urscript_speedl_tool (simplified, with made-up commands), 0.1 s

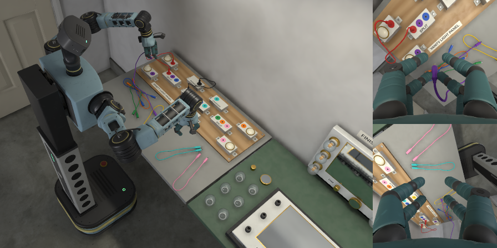R 80 1198 908, -4 99 13, -96 0 -28, 31, tips 19 -24 131, 19 24 131, -19 24 131, -19 -24 131. L -91 1248 1434, 21 98 -1, -2 0 -100, 21, tips 19 19 131, 19 -18 131, -19 -12 129, -19 11 129. Base. Camera 1500, 6 79 61, 100 -7 0

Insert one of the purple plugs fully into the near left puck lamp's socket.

right: speedl(in_tool([0.000, 0.000, 0.000, 0.00, 0.00, 0.00]), a=5)
right: rq_move(183)
right: set_thumb([0.000, 0.000, 0.000])
right: set_index([0.000, 0.000, 0.000])
right: set_middle([0.000, 0.000, 0.000])
right: set_ring([0.000, 0.000, 0.000])
left: speedl(in_tool([-0.015, -0.134, 0.177, 0.00, -0.61, 0.00]), a=5)
left: rq_move(206)
left: set_thumb([0.000, 0.000, 0.000])
left: set_index([0.000, 0.000, 0.000])
left: set_middle([0.000, 0.000, 0.000])
left: set_ring([0.000, 0.000, 0.000])
set_base([0.000, 0.000, 0.00])
